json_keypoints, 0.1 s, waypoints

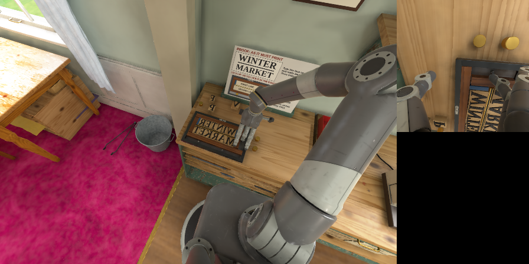R 563 101 59, 10 0 -100, -99 2 -10, 123, tips 0 -74 176, 30 122 159, 0 72 178, -30 125 157. Base. Camera 3 180 878, 46 17 -87, 35 -94 0
{"arm": {"points": [551.1, 101.4, 178.4, 634.2, 99.9, 66.1, 491.7, 102.4, 52.0], "thumb": [0.0, -74.2, 175.6], "index": [30.3, 122.3, 159.1], "middle": [0.0, 72.2, 178.0], "ring": [-30.3, 124.5, 156.8]}, "base": [0.0, 0.0, 0.000]}

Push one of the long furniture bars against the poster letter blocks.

{"arm": {"points": [549.6, 105.2, 195.2, 630.9, 103.0, 81.7, 488.7, 106.7, 69.5], "thumb": [0.0, -74.9, 175.6], "index": [30.3, 125.5, 156.0], "middle": [0.0, 71.8, 178.0], "ring": [-30.3, 124.2, 157.0]}}
